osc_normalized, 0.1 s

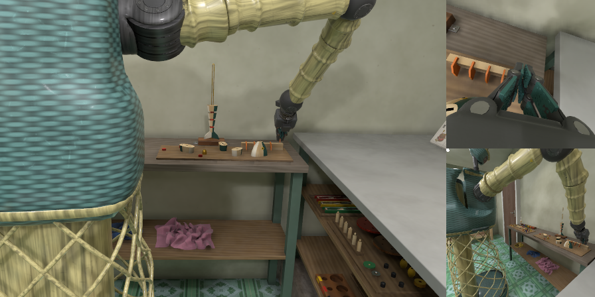R 723 -670 84, 70 -2 -72, -3 -100 0, 3. Base. Camera -826 -316 463, 96 -7 -28, -6 -100 3

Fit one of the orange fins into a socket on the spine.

[0.009, 0.075, 0.058, 0.002, -0.002, -0.071, 1.00, 0.000, 0.000, 0.000]
